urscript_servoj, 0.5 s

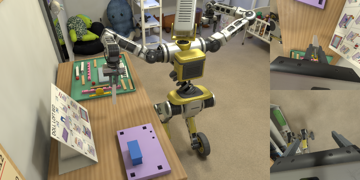R joints -5 115 27 116 -58 97 -145, 320 -338 221, 0 0 -100, 0 -100 0, 110. L joints 159 56 12 99 63 100 0, -181 503 247, 6 11 -99, -1 99 11, 19. Torso joints 238. Base. Camera -1154 568 913, 79 -15 -60, -24 -97 -8
servoj([-0.0810, 2.0024, 0.4782, 2.0273, -1.0117, 1.6971, -2.5241]) # right
rq_move(0) # right
servoj([2.7722, 0.9712, 0.2034, 1.7353, 1.0913, 1.7455, -0.0031]) # left
rq_move(211) # left
set_torso([0.238])
set_base([0.000, 0.000, 0.0000])

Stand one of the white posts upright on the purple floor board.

servoj([-0.0794, 2.0011, 0.4780, 2.0285, -1.0122, 1.6977, -2.5234]) # right
servoj([2.8121, 0.9623, 0.1673, 1.7312, 1.0855, 1.7365, -0.0176]) # left
rq_move(232) # left
set_base([-0.001, 0.000, 0.0000])
